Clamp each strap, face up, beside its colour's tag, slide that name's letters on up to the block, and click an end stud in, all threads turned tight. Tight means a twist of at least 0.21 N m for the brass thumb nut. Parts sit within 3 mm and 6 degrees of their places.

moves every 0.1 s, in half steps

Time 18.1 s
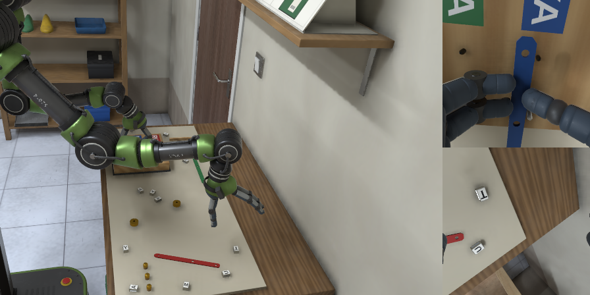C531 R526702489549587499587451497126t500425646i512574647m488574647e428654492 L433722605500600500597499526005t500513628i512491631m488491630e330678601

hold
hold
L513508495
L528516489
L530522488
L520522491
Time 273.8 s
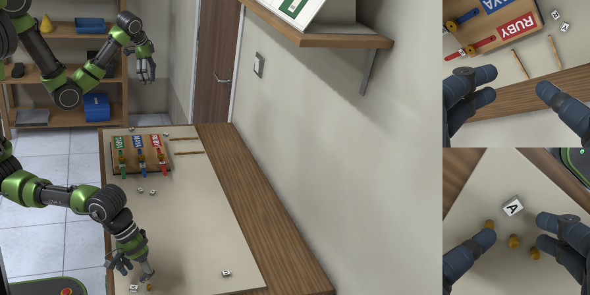C531 R459726450503599514414495552036t500473645i512526646m488525647e362677482 L441666646523596482529511595035t500527645i512475647m488474646e370671605

R499530498500504500500
R499546498500506500500
R499550498500506500500
R499544498
R499532498
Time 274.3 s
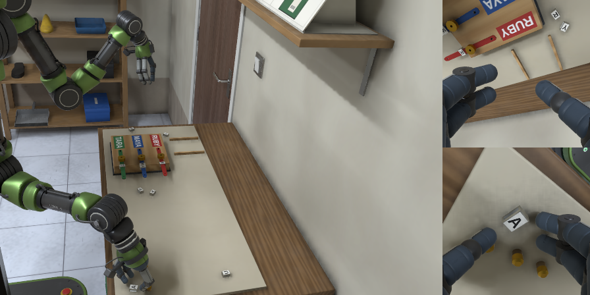C531 R459734450503599514416495554036t500473645i512526646m488525647e362677482 L441666646523596482529511595035t500527645i512475647m488474646e370671605

R498518501
hold
hold
hold
Rt500508500i500492500m500495500
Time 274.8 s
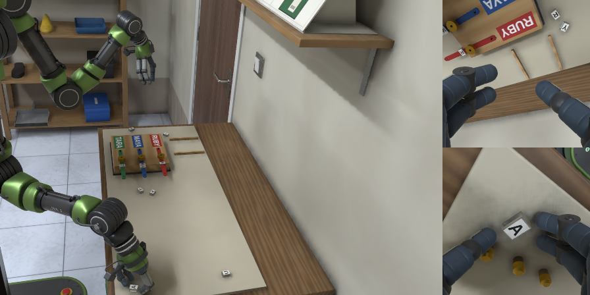C531 R459736450503599513416496555036t500473645i512526646m488525647e362677482 L441666646523596482529511595035t500527645i512475647m488474646e370671605

R497502499t500511500i500489500
Ri500494500m500495500
Rt500505500i500495500m500494500
Rt500501500i500499500m500495500
Rt500502499m500499499
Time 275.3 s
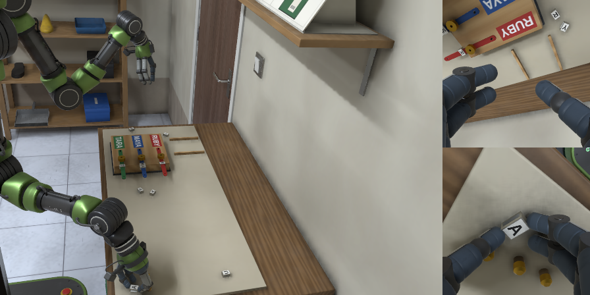C531 R459736450504599513416496555020t500481646i512518647m488517647e362677482 L441666646523596482529511595035t500527645i512475647m488474646e370671605

Rt500506498i500496499m500498499
Rt500509497i500494498m500497498
R497490502500502500500t500509497i500493497m500496498
R497472506i500492498m500496499
R498452529500508500500t500506498i500491497
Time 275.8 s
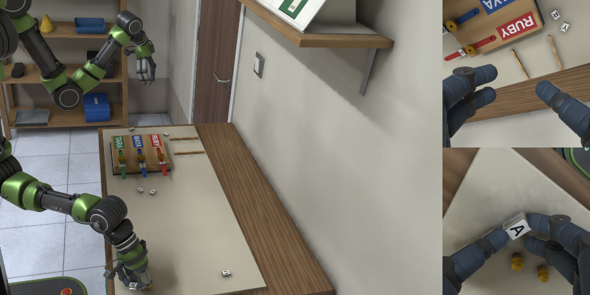C531 R459734450504599513417495555014t500485644i512519647m488513645e361677482 L441666646523596482529511595035t500527645i512475647m488474646e370671605

R496442566500516500500
R493448602500526500500i500490497
R493464627500530500500t500503500i500492498m500501501
R493480639500532500500t500503499i500491497m500501500
R493490644502532499500t500505499
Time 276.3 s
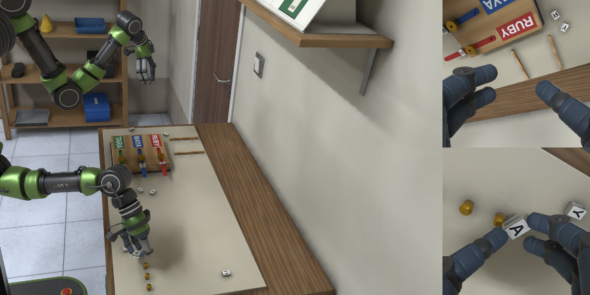C531 R458726474506599512429496570015t500484645i512518647m488513645e356677480 L441666646523596482529511595035t500527645i512475647m488474646e370671605

R493494648502534499500t500507498i500490497m500499500
R492496651502534499500m500499500
R492498655503534501500m500498500
R492500658503536501500i500489497
R493502660503536501500
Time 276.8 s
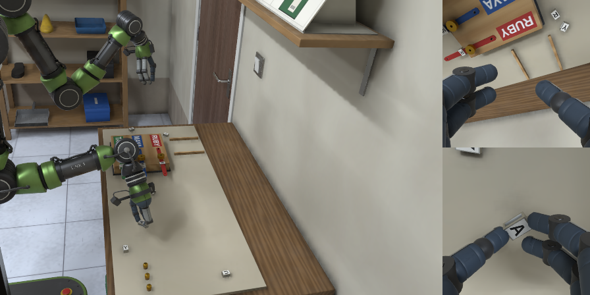C531 R457725506509599510449496586013t500485645i512518647m488512645e364677477 L441666646523596482529511595035t500527645i512475647m488474646e370671605

R491506661503536501500
R491514656503534501500
R491526649501534502500
R494536625501530502500
R496544591501524502500
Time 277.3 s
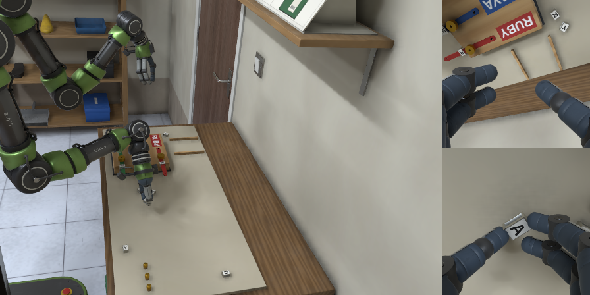C531 R456730537512599507471497596013t500485645i512518647m488511645e380677489 L441667646523596482529511595035t500527645i512475647m488474646e370671605

R496542555
R496536525503508501500
R497524506t500504499i500490496m500501500
Rt500502500i500492497m500503501
R499504498t500501500
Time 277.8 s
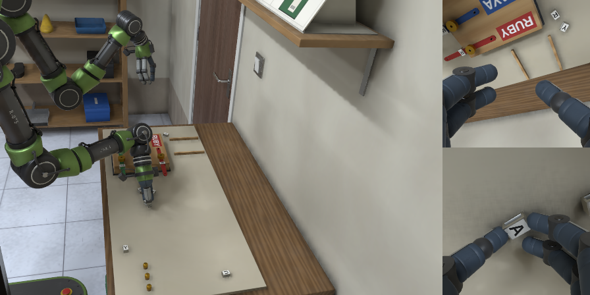C531 R455736542512599508476496597015t500484646i512518647m488513645e383675494 L441666646523596482529511595035t500527645i512475647m488474646e370671605

Rt500503499
Rt500504499
Rt500505498i500491497m500499499
Rt500504499i500493498
Rt500501500i500498500m500499500
Rt500499500i500501500m500502501
Rt500497500i500502500m500504501
Rt500496500i500504500m500505500
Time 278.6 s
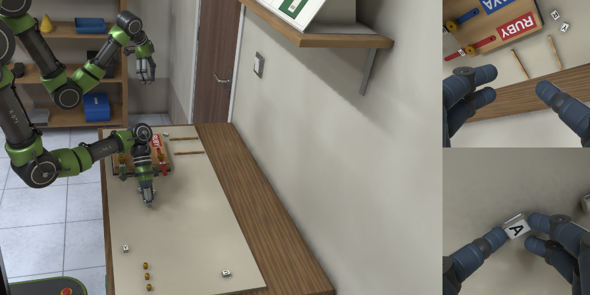C531 R455736542512599508476495597018t500483645i512519647m488515646e383675494 L441666646523596482529511595035t500527645i512475647m488474646e370671605

Rt500495500i500505500m500505500
Rt500490500i500509500m500508500
Rt500489501i500509500m500507501
Rt500489501i500508500m500506501
Ri500501500
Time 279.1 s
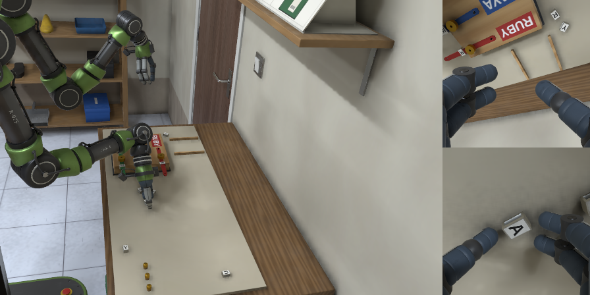C531 R455736542512599508476496597036t500474645i512529647m488524646e383675494 L441666646523596482529511595035t500527645i512475647m488474646e370671605

Rt500493501i500497500
hold
R500498496502500499500
R497484495507506492500
R497470495516518484500t500497501
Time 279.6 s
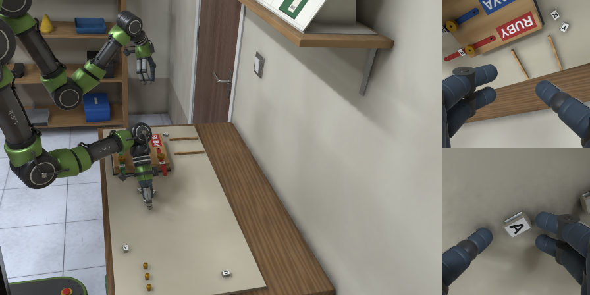C531 R455735542514599509477494597040t500468646i512526647m488525647e383676493 L441667646523596482529511595035t500527645i512475647m488474646e370671605

R495466496531546478500t500502500
R494472497546576476500t500505500
R494480497555598488500
R495486498558610502500
R497488499556612519500
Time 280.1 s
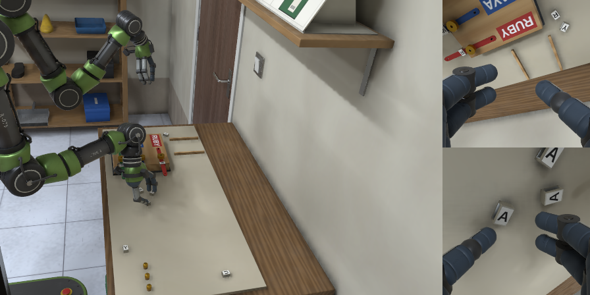C531 R455730543535590526534462586036t500473646i512526647m488525647e377677486 L441666646523596482529511595035t500527645i512475647m488474646e370671605

R497488499556612531500
R497488499555610538500
R497488499556608540500
R496488500553608542500
R496486500544610546500
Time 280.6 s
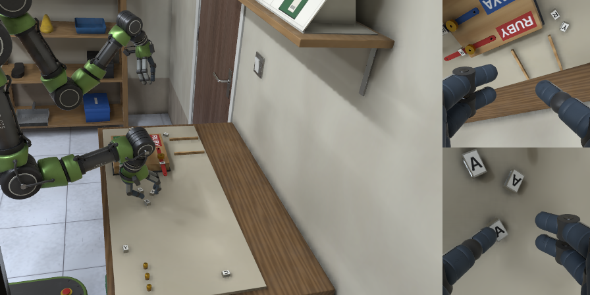C531 R455728543536587533590458515035t500473646i512526647m488525647e376677484 L441666646523596482529511595035t500527645i512475647m488474646e370671605

R497486502525608553500
R500486504505602559500
R500490504492584552500
R499492503488564541500
R498496501490540524500
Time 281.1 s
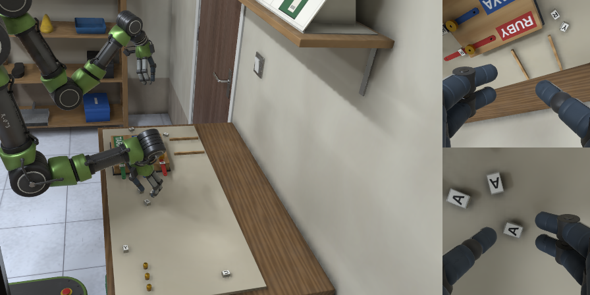C531 R455726544519597516588490454035t500473646i512526647m488525647e382676486 L441667646523596482529511595035t500527645i512475647m488474646e370671605

R497496499
R496498497499506503500
hold
hold
hold
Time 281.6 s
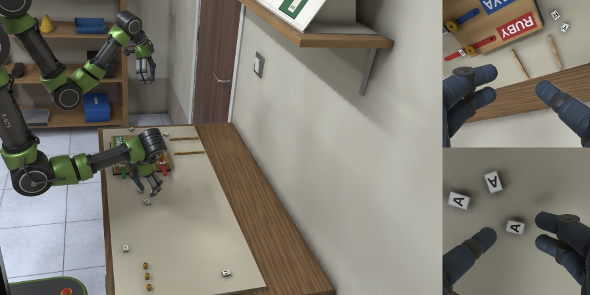C531 R454725543517597514586492449035t500473646i512526647m488525647e383676487 L441666646523596482529511595035t500527645i512475647m488474646e370671605

hold
R500514500
R498530501500502500500
R498546501
R497550499
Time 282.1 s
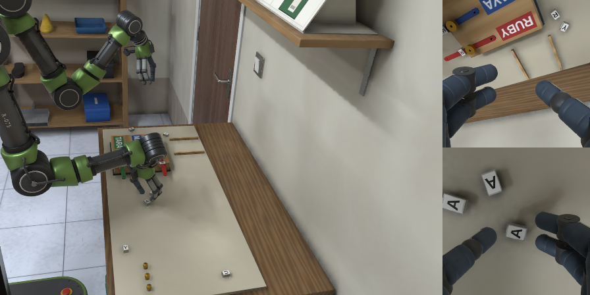C531 R454731544517597514585492448035t500473646i512526647m488525647e383676487 L441666646523596482529511595035t500527645i512475647m488474646e370671605

R499544498
R499532498
R499518498
hold
hold
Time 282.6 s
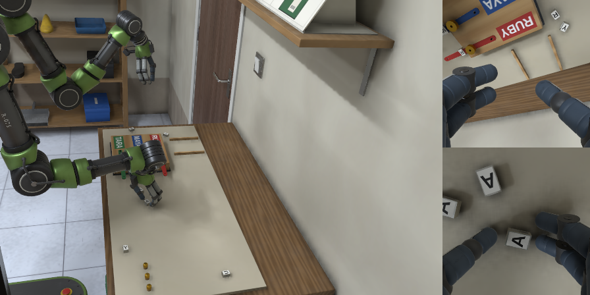C531 R454736544517597514585492449035t500474646i512526647m488525647e383676487 L441666646523596482529511595035t500527645i512475647m488474646e370671605

hold
hold
Rt500505500i500491500m500495500
Ri500489500
Rt500505500i500495500m500495500
Rt500506500i500495500m500495500
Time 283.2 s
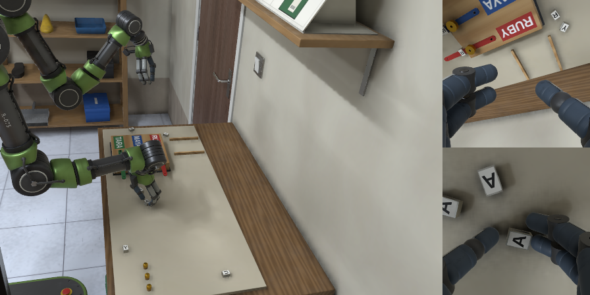C531 R454736544517597515586493449027t500475646i512518647m488520647e383676487 L441666646523596482529511595035t500527645i512475647m488474646e370671605

Rt500506500m500495500
Rt500506500m500495500
Rt500507499m500497500
Rt500505498i500498499m500498499
Rt500507497i500494498m500496498
